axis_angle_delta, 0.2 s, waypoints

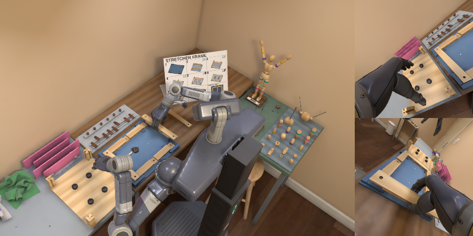R 438 -131 57, -3 14 -99, 0 99 14, 30, tips 15 24 124, 23 69 126, 6 70 125, -10 41 57, -22 41 52. L 348 321 203, 0 0 -100, -100 0 0, 96, tips 15 12 123, 21 -106 124, 4 -106 125, -13 -107 122, -28 -104 102. Base. Camera -337 828 1571, 37 -54 -76, -76 -64 9

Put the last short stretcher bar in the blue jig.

right position: -1.2 2.9 -0.8; rotation: 0.98 0.21 0.03 2.5; gripper: 1.6; thumb: 0.2 2.4 -0.7; index: -0.1 -1.2 -0.3; middle: 0.0 -1.1 -0.4; ring: 0.0 0.0 0.0; little: 0.0 0.0 -0.1
left position: 0.0 0.0 0.0; rotation: -0.99 -0.11 -0.03 0.1
base: 0.0 0.0 0.0
